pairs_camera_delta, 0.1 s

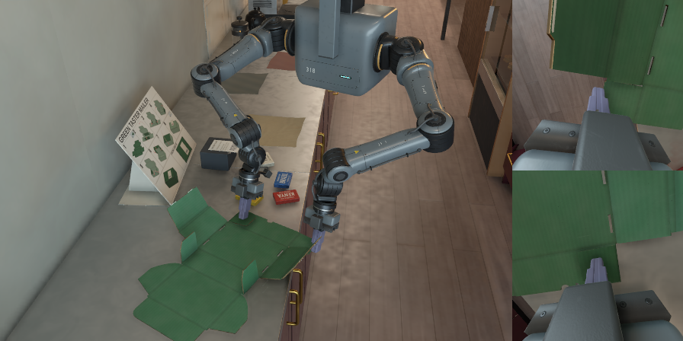R -41 145 1673, -14 94 31, -82 -28 49, 0. L 182 233 1543, -14 94 31, -82 -28 50, 0. Base. Camera 1063, -4 -83 -55

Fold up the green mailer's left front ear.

R: position x=+1 y=+3 z=+3 grip=+1 | L: position x=-3 y=-9 z=-3 rotation rx=+0.1 ry=+0.0 rz=+0.2 grip=+1 | base forward=+0 left=+0 turn_left=+0.0
